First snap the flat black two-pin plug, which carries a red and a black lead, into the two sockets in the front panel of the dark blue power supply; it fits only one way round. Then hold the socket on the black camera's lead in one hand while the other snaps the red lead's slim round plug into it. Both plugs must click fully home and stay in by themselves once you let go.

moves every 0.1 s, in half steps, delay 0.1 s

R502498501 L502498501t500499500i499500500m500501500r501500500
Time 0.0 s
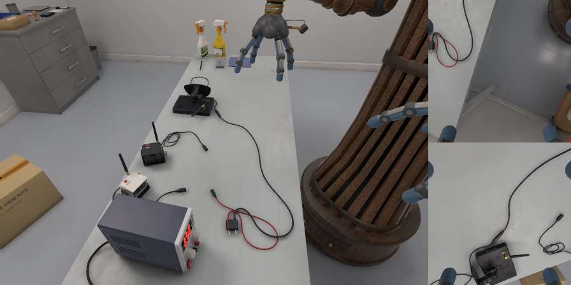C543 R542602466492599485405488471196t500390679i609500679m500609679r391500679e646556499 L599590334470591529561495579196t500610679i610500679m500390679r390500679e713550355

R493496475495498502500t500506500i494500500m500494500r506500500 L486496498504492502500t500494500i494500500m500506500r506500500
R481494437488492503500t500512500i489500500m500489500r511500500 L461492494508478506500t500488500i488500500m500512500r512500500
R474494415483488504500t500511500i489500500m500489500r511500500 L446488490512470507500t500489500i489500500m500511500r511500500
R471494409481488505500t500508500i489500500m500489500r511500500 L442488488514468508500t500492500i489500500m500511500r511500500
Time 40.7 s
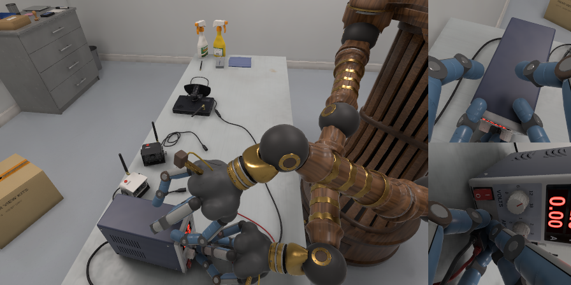C543 R486652320412535532506442581010t500470678i499490678m490500679r471509677e587611394 L470616318422561491448444565057t500540679i539500679m502463678r463502678e619618329

R501498509 L498512504m492490503r491491502
R505498509 L498510504m492490503
R508498508 L498510504r491492502
R508498508 L500510504m492491502r491493502
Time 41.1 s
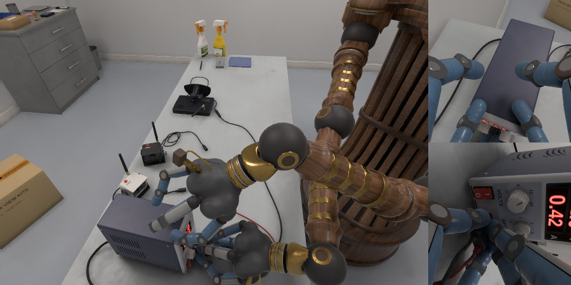C543 R486652320411534531507442582011t500470678i499490678m490500679r472508677e585615396 L470615318422561490448444565060t500540679i539500679m500461679r461499678e619618329

hold
R506496507 L501512503
Lr491495503
hold
Lm493493502r491496503
R508496506t500510496i484508491m505483491r514496494
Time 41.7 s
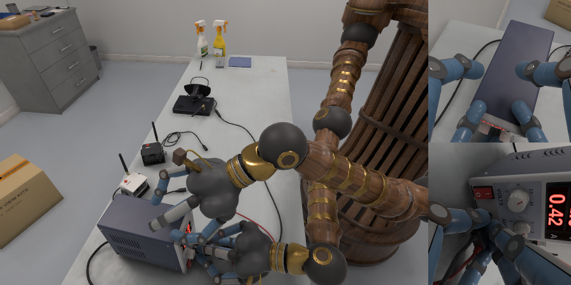C543 R486652320411534531507442582011t500469678i499490678m490500679r472508677e584615396 L470615318421561491449444565060t500540679i539500679m500460679r461499679e619618329

R514496504t500503498i494503497m503494497r505498498 L501508503
R521496502t500499500i501500500m500501500r499500500 L501500503r491496502e499492497
R530494500i506500501m500506500 L503488503m494493502r491497502
R536492498t500499500i505501499m501503498r498499500 L505476504
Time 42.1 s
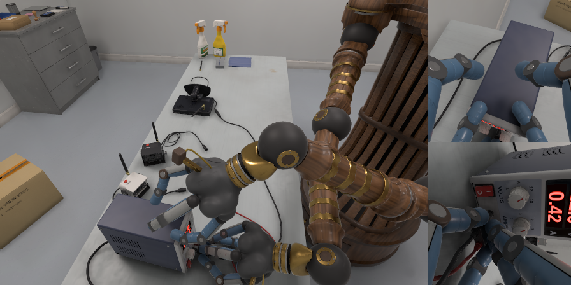C543 R490652320411534531507442581015t500467678i500489679m489502679r471509677e584618397 L470614318422561491448444565063t500540679i539500679m495457680r456497680e619617328

R536482498t500498500i508501501m501503498r497499500 L509456504m498497501r496500501
R536472498t500494500i510503499m503508500r493498500 L515436504m504504499r505503499
R538462499t500489500i524506503m506520501r487495501 L524424506m506506498r508504498
R538452497t500485500i527507502m507529502r483494501 L530416506e499460487
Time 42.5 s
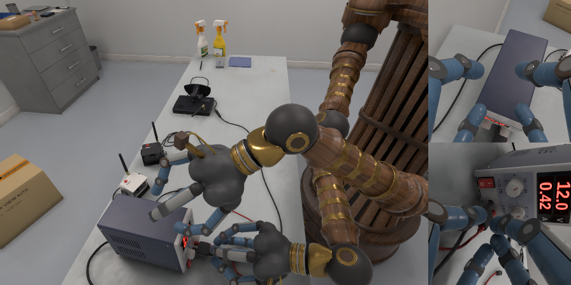C543 R499645318411534531506442582037t500459678i517494679m494515677r461505678e584620398 L474599319422561491448444565062t500540679i539500679m498458679r458499680e618612327

R537442496t500487500i532506501m506527500r485495501 L536412507m503503499e503458484
R533436499500500500500t500493500i522504499m504523501r492497501 L537414509e502458486
R517450516502496494500t500499501r498498501 L527442509494506498500e499468491
R498466534507490490500t500503500i505502500r502499500 L514472513491512496500
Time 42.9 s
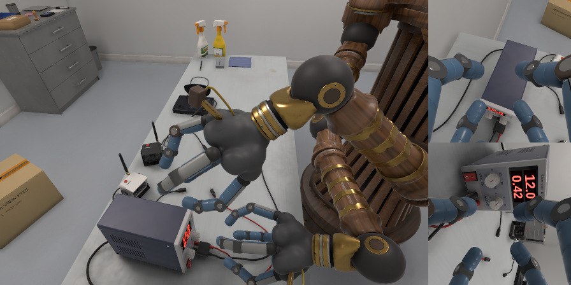C543 R504634318411536529504442581072t500449679i542499678m499540678r450501679e581621400 L481585320422561491450445567060t500540679i539500679m500460679r460500679e619604323

R488476543507486488500t500504500r504499500 L506488516489514495500
R488472549507484488500t500505500r505499500e445530552 L511482516487516494500
R490462559511480485500t500504500m501501500 L516474518483518493500
R489456567512476481500t500503500 L519472521481522494500
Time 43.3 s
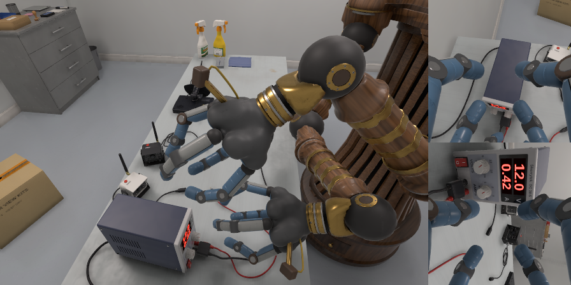C543 R502627329412545518483437575069t500455679i543500679m500543679r455500679e568629413 L484580323424564494458457580060t500540679i539500679m500460679r460500679e619600322

R485454570513476480500 L518472523481524494500
R483458569513476480500r501500500e461518551 L517474520482522492500
R484460567513476480500e490532533 L516476518482522492500
R485468565513476480500e518544514 L516478518481522494500
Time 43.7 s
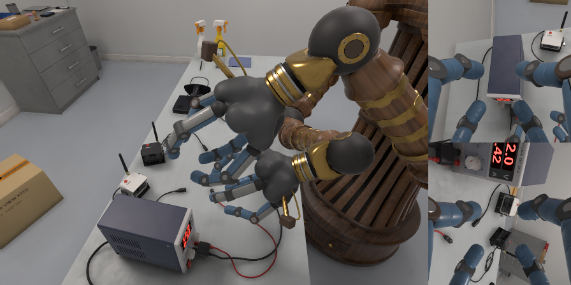C543 R499619342417556506461435565068t500456679i543500679m500544679r456500679e560636425 L487576327426567497469470590060t500540679i539500679m500460679r460500679e620594321

R485476565513476480500e533548503 L518486519481522494500
R484486567514476482500e542544494 L516494518482524492500
R484494567514476482500e548538486 L514504517482524492500
R485500565512476481500e551530476 L513512516481522494500
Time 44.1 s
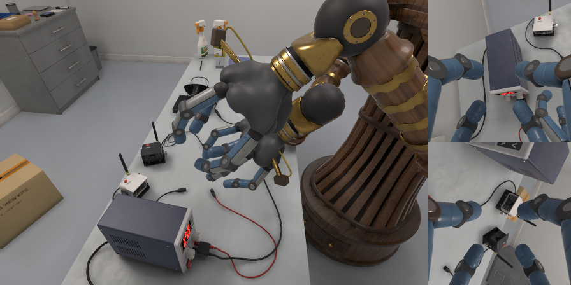C543 R496616356427568496439437548068t500456679i543500679m500544679r457500679e569646424 L490575331429571500485486598060t500540679i539500679m500460679r460500679e620590320

R486506564512478481500e555520467 L513522516481522494500
R486508564514478482500e557508459 L513528514482522492500
R486508564514478482500e556494450 L513532514482522492500
R486510564514478482500e554480445 L512534514482520492500
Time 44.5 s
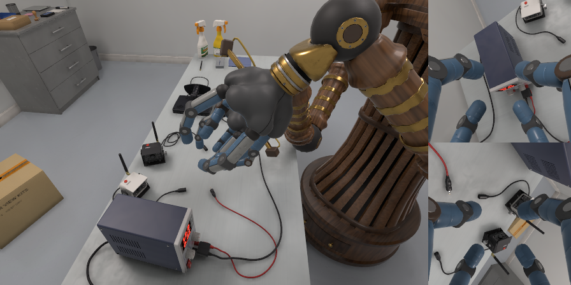C543 R493618370439579489423444529068t500456679i543500679m500544679r457500679e581648416 L493581334433574501502501600060t500540679i539500679m500460679r460500679e621592319

R486510564514476482500e549464441 L512536512481522494500
R487510566515476480500e540450441 L512536514481522494500
R488512564515476480500e531438444 L512536514482522492500
R486514564515476480500e519432451 L513536516482524492500
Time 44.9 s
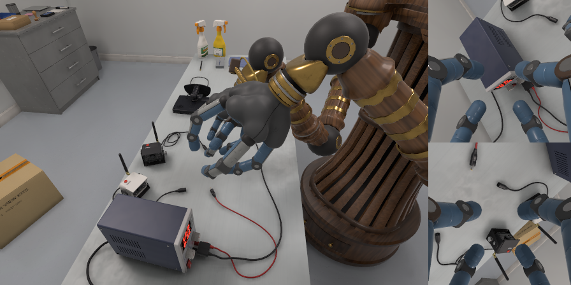C543 R490620384454588486411454508068t500456679i543500679m500544679r457500679e590638403 L495590337437578500519516597060t500540679i539500679m500460679r460500679e623594317

R486518564515476480500e506432461 L513536516481524494500
R486522564515476480500e496434470 L512538514481522494500
R486526564515476480500e485436478 L512538514482522492500
R486530564515474480500e477444488 L512536514482522492500
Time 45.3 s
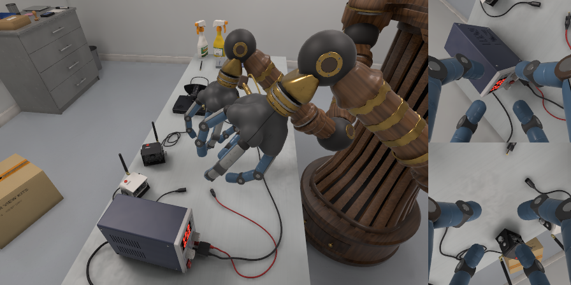C543 R488626398470595488406469486068t500456679i543500679m500544679r457500679e590623396 L498599340441581499537528588060t500540679i539500679m500460679r460500679e624597316

R486532564515474480500e471452496 L513536516482522492500
R486532564515474480500e463456504 L513538516482522492500
R486532564515474480500e461462509 L511536516479522493500
R486532564513476480500e457468514 L512536514479522493500
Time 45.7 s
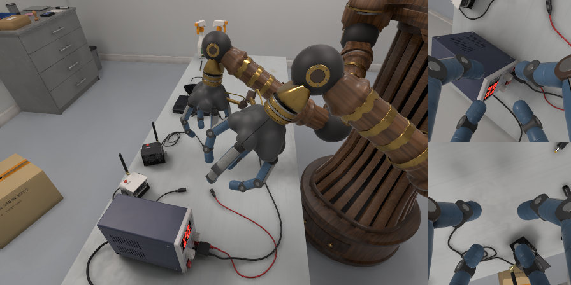C543 R485634412488599493408486463068t500456679i543500679m500544679r457500679e583614397 L500608343445583496553539575060t500540679i539500679m500460679r460500679e625599315

R486532564513476480500e455472518 L513538514482522492500
R488526554512478483500e462482518 L512530512485520494500
R495512526 L507514505493510497500
R501502507503498499500
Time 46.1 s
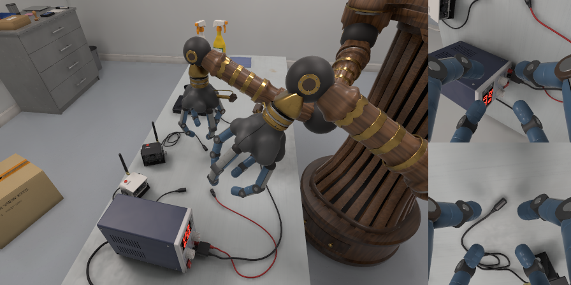C543 R483639423500600499414500450068t500456679i543500679m500544679r457500679e576610400 L502614345448585494564544563060t500540679i539500679m500460679r460500679e626600315

hold
hold
hold
hold
R501498498
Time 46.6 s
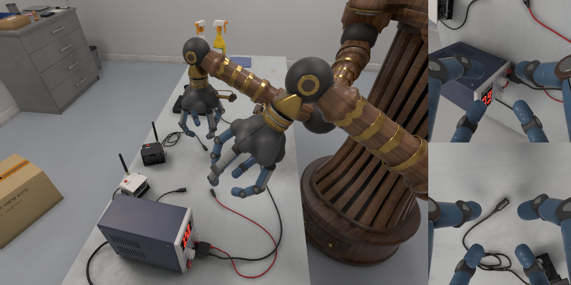C543 R483640423500600500414500450068t500456679i543500679m500544679r457500679e576610400 L502614345448585494564544563060t500540679i539500679m500460679r460500679e626600315

R502498496
hold
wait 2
Rt500498501i503500501m500502501r497500501
Rt500485504i521500505m500515504r479500505
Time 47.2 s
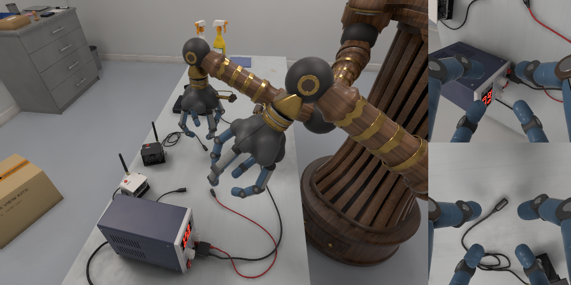C543 R483640423500600500414500450069t500456679i544500679m500544679r456500679e576610400 L502614345448585494564544563060t500540679i539500679m500460679r460500679e626600315

Rt500464506i555500503m500538505r446500503
Rt500447501i582500488m500553501r418500488
Rt500453496i570500481m500548496r430500481
Rt500472494i541500481m500531494r459500482
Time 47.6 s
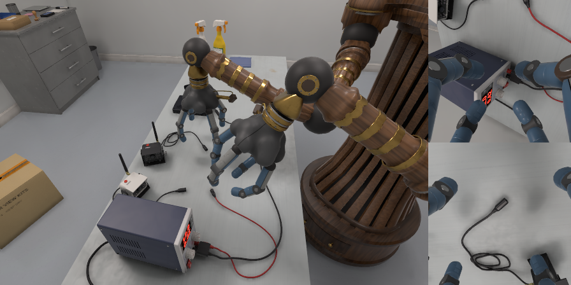C543 R483640423500600500414500450174t500402683i622500674m500596683r377500674e576610400 L502614345448585494564544563060t500540679i539500679m500460679r460500679e626600315

Rt500488496i516500490r482500488
Ri514500489r490500492
Ri510500492r491500492
hold
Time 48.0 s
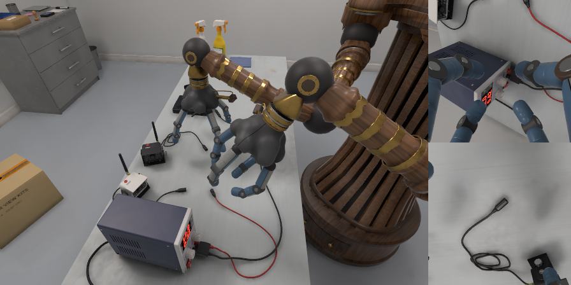C543 R483640423500600500414500450196t500390679i644500659m500609679r358500661e576610400 L502614345448585494564544563060t500540679i539500679m500460679r460500679e626600315

Lt500502501i503500501m500499501r498500501
Lt500516505i521500506m500485504r479500505
Lt500541506i556500504m500460505r444500504
Lt500555501i584500489m500446501r416500489
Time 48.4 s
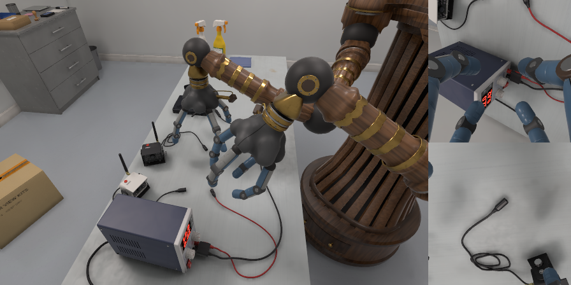C543 R483640423500600500414500450196t500390678i646500658m500610679r354500658e576610400 L502614345448585494564544563096t500559684i563500685m500444684r437500685e626600315

Lt500549495i573500481m500448496r428500481
Lt500529494i542500482m500466494
Li518500488r483500490
Lt500505498i510500492r485500488
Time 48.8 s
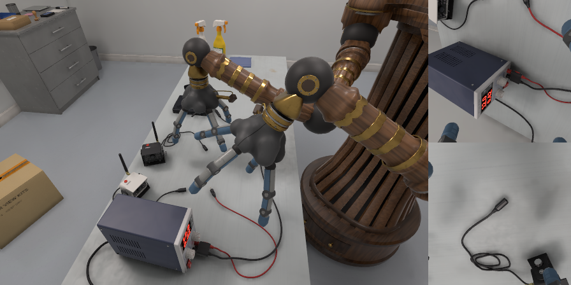C543 R483640423500600500414500450196t500390678i646500658m500610679r354500658e576610400 L502614345448585494564544563196t500608679i636500666m500391679r364500666e626600315

Li512500491
Lt500501500
R502504501t500506500m500495500e498494499 Lt500491500m500504500
R501518503t500512500m500490500e508488492 Lt500486500m500510500
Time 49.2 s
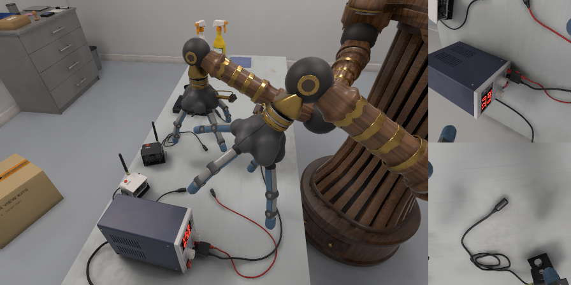C543 R483641423500600500414500450193t500394679i646500657m500606679r354500658e576609399 L502614345448585494564544563191t500604679i645500658m500393679r355500657e626600315

R502530501t500513500m500488500e511486490 Lm500512500
R502534501t500510500m500489500e514486488 Lt500493500m500511500
R502532501t500506500m500489500e511484490 Lt500495500m500511500
R502532501t500504500m500489500e510486491 Lt500495500m500511500
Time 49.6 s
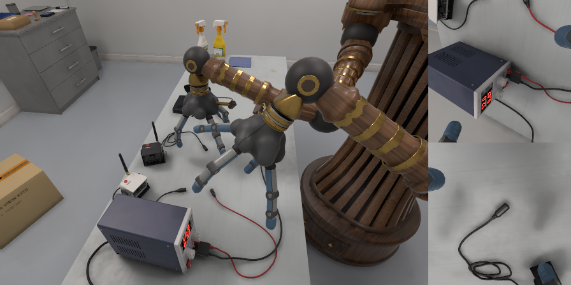C543 R483649423500600500414500450164t500407679i646500657m500591679r354500658e579606396 L502614345448585494564544563165t500593679i646500658m500409679r354500657e626600315

R502528501t500505500m500489500e508484492 Lt500494500m500511500
R502514501t500507500m500489500 Lt500493500m500511500
Rt500508500m500488500 Lt500493500m500511500
Rt500508500m500488500 Lt500492500m500511500
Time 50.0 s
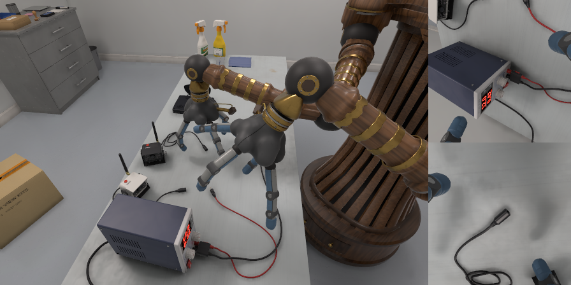C543 R483652423500600500414500450142t500416679i646500657m500577679r354500658e581604395 L502614345448585494564544563143t500584679i646500658m500422679r354500657e626600315

Rt500508500m500488500 Lt500492500m500511500
Rt500508500m500488500 Lt500492500m500512500
Rt500508500m500488500 Lt500492500m500512500
Rt500508500m500488500 Lt500492500m500512500
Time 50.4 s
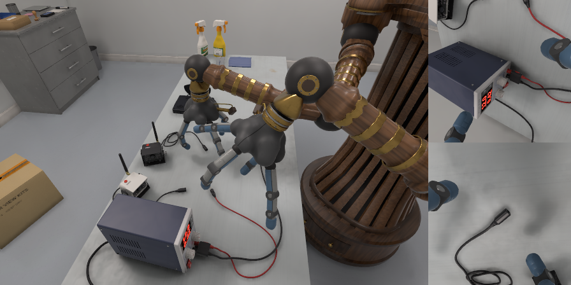C543 R483652423500600500414500450120t500425679i646500657m500564679r354500658e581604395 L502614345448585494564544563121t500575679i646500658m500435679r354500657e626600315

Rt500509500m500488500 Lt500492500m500512500
Rt500512500m500488500 Lt500489500m500513500
Rt500512500m500487498 Lt500488500m500513499
Rt500512500m500487493 Lt500488500m500513494
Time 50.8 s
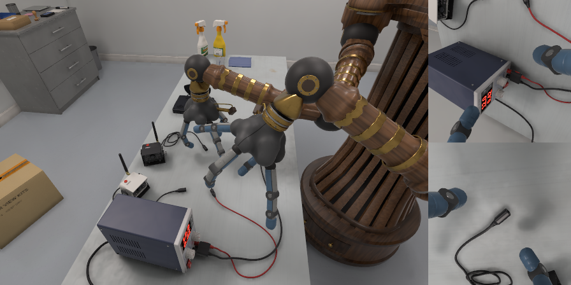C543 R483652423500600500414500450091t500439679i646500657m500549679r354500658e581604395 L502614345448585494564544563093t500562679i646500658m500450679r354500657e626600315

Rt500512500m500488489 Lt500488500m500513489
Rt500512500m500489487 Lt500488500m500511486
Rt500512495m500489491 Lt500488495m500511490
Rt500512489m500489495 Lt500488490m500511495
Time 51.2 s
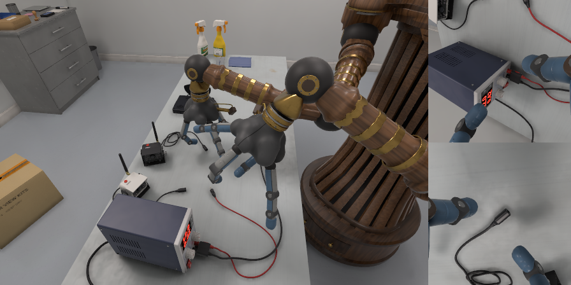C543 R483652423500600500414500450060t500454678i646500657m500534665r354500658e581604395 L502614345448585494564544563061t500546678i646500658m500466665r354500657e626600315

Rt500511487m500490498 Lt500489488m500511498
Rt500511489m500494499 Lt500488489m500506499
Rt500510495m500495500 Lt500489494m500505500
Rt500507498 Lm500503500
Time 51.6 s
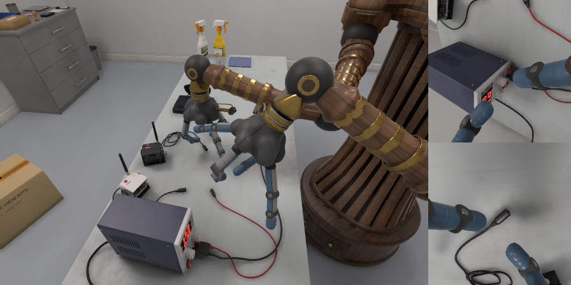C543 R483652423500600500414500450033t500471663i646500657m500523663r354500658e581604395 L502614345448585494564544563033t500529663i646500658m500476663r354500657e626600315

Rt500505500 Lt500495499
Rt500504500 Lt500496500
Rt500504500 Lt500496500
Rt500502499m500499499 Lt500498499m500501499
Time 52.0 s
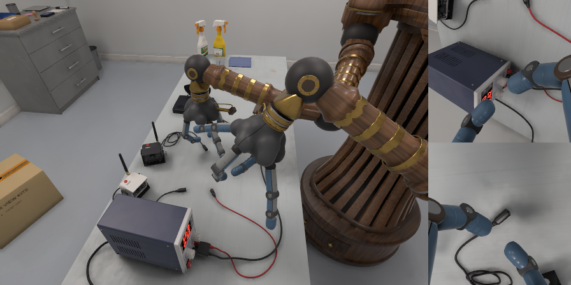C543 R483652423500600500414500450027t500476663i646500657m500522663r354500658e581604395 L502614345448585494564544563027t500524663i646500658m500478663r354500657e626600315

R502504501t500502500m500499500 Lt500498500m500501500
R502520501t500502500e503492497 Lt500498500
R502532501e504486495 L502498501
R503534499e503502499
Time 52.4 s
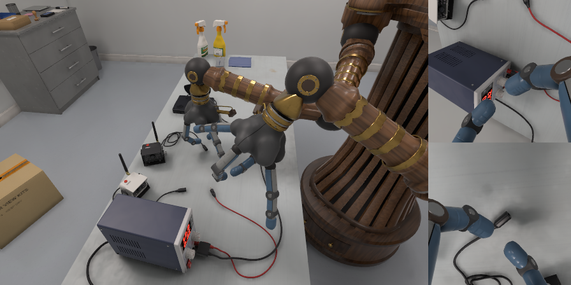C543 R483657422500600500414500450024t500478663i646500657m500521663r354500658e582602394 L502614345448585494564544563024t500522663i646500658m500479663r354500657e626600315

R502534501e501516503
R502528501m500501500e498516504 Lm500499500
R500522500
R502516501
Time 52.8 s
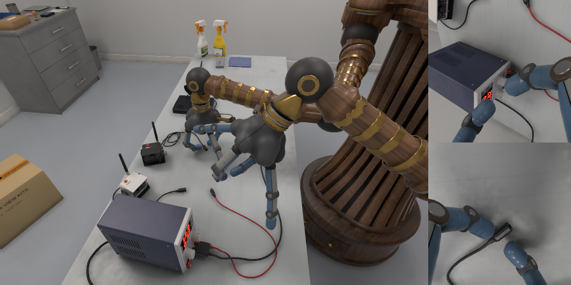C543 R483663422500600500414500450024t500478663i646500657m500522663r354500658e583605395 L502614344448585494564544563024t500522663i646500658m500478663r354500657e626600315

R502510501
hold
R502500501
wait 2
Rt500504500m500496500
Rt500505500m500495500
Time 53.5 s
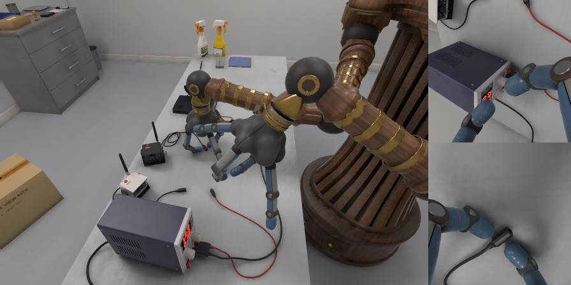C543 R483664422500600500414500450024t500478663i646500657m500522663r354500658e583606395 L502614345448585494564544563024t500522663i646500658m500478663r354500657e626600315

Rt500505500m500495500
Rt500505500m500495500
Rt500505500m500495500
Rt500505500m500495500
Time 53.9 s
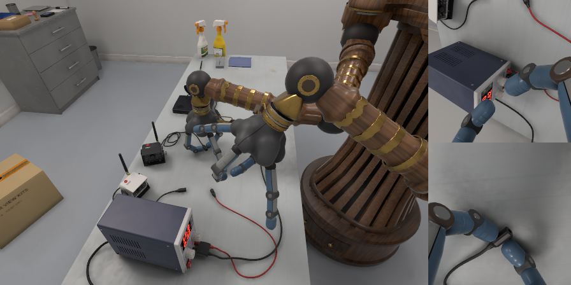C543 R483664422500600500414500450011t500485663i646500657m500516663r354500658e583606395 L502614344448585494564544563024t500522663i646500658m500478663r354500657e626600315

Rt500500499m500499499
Rt500503497i496500504m500494495r504500503
Rt500506495i492500506m500490492r507500506
Rt500507495i492500506m500489492r508500506
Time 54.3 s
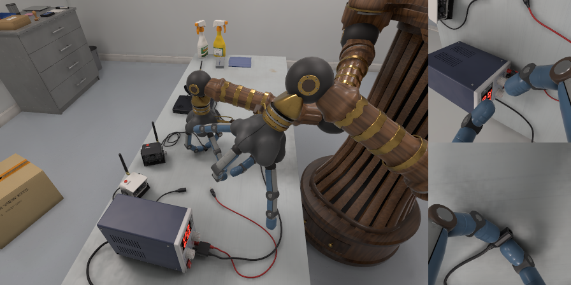C543 R483664422500600500414500450007t500487662i642500661m500514662r358500660e583606395 L502614344448585494564544563024t500522663i646500658m500478663r354500657e626600315

R501496503i492500506r508500506 L503500503499502497500
R501488503i492500506r508500506 L504508506498506490500
R502470501i492500505r508500505 L504514511497508486500
R502438501i492500505r508500505 L503514512498508484500
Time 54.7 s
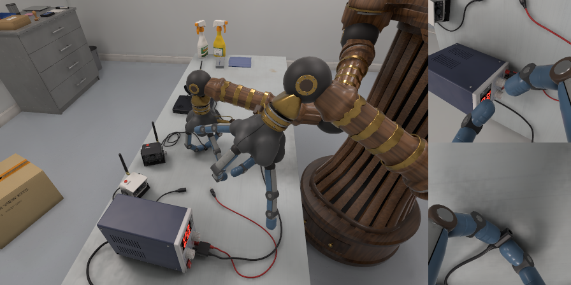C543 R483663422500600500414500450007t500487662i634500667m500514662r366500667e583605394 L503616345452588495568541561024t500522663i646500658m500478663r354500657e624599316

R504418500495496502500i492500505r508500505e491448496 L503514512498510484500
R508428497488486503500i492500505r508500504e499428491 L504514511496510483500
R511446494482476506500i491500505r508500504e504428491 L506514511497510481500
R515462491478474506500i491500504r507500504 L503514512498510484500e476484525
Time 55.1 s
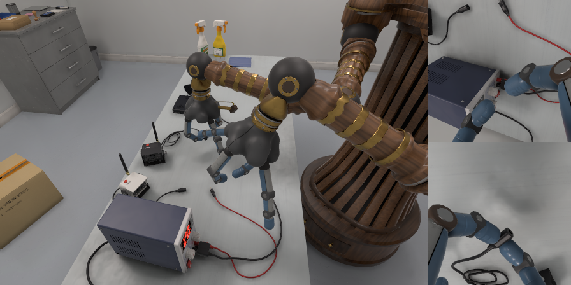C543 R484647421498600493418494443007t500487662i624500673m500513662r376500672e583590392 L504620348463593496577533554024t500522663i646500658m500478663r354500657e620595321

R514468493478474506500 L502516510498508484500e479478524
R514468493478474506500t500507495i496500502m500490493r505500503e497448503 L504516511498508484500e477484527
R514472493478474506500e494440504 L503518512498510484500e474490530
R514470493478474506500e492446508 L502520516496510483500
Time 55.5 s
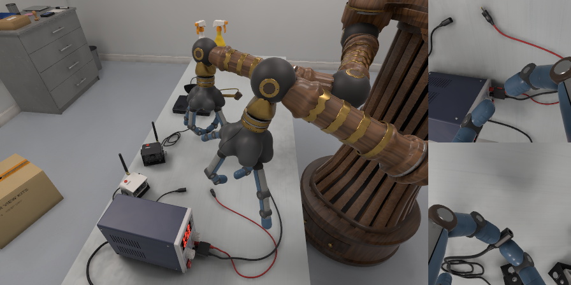C543 R487641419496597475432479430007t500487662i616500676m500514662r383500676e583578392 L504624350475597498585523548024t500522663i646500658m500478663r354500657e615592326

R514470493478474506500e488442512 L499526517496508483500
R510474491478474506500e483432519 L493534521498508484500
R506478492478474506500e479434524 L490538524497508486500
R499486491478474506500e470448529 L486540527498506490500
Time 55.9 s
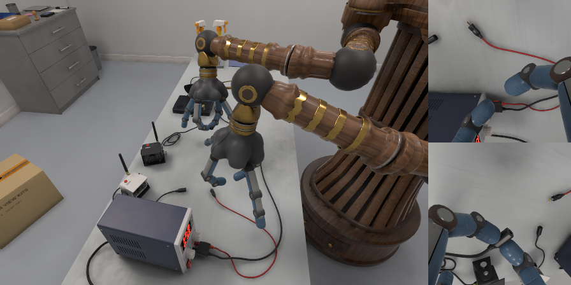C543 R489635416498591458449463422007t500487662i616500677m500514662r384500677e581564396 L503631354488599497590512542024t500522663i646500658m500478663r354500657e609590335

R494492489477472508500e463470530 L484540528499504493500
R490496487477472508500e456488531 L482540527
R488498488478474506500e456494531 L480540526
R488498488478474506500e453484539 L481538524
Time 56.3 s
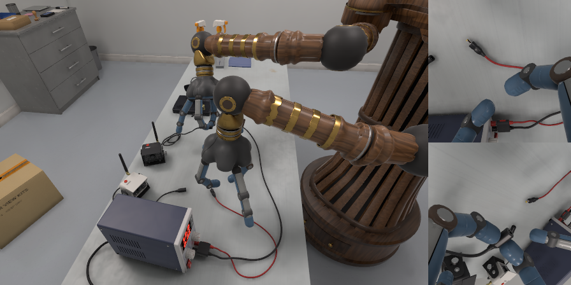C543 R487633413504582443468447421007t500487662i616500677m500514662r384500677e573558402 L499641360493600497592508539024t500522663i646500658m500478663r354500657e604592344

R490498487478474506500e454480541 L482534523
R490496487477474508500e456494538 L485526520
R488498486477474508500e453504539 L488522517
R488500486477474508500e452498545 L492518514
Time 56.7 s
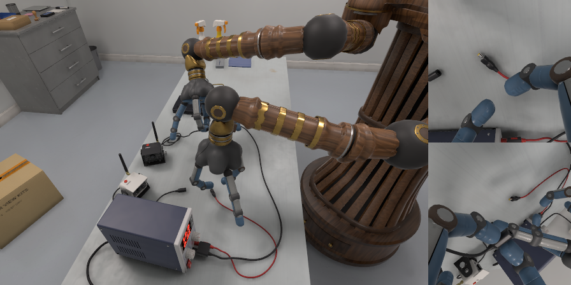C543 R484633410514572432487433427007t500487662i616500677m500514662r384500677e563555411 L495648365493600497592508539024t500522663i646500658m500478663r354500657e602594350

R488498486477476508500e451496549 L493516512
R488498486478476506500e452506547 L493516510
R492498488482478506500e458510541 L496514509
R496498494489488504500 L498508504
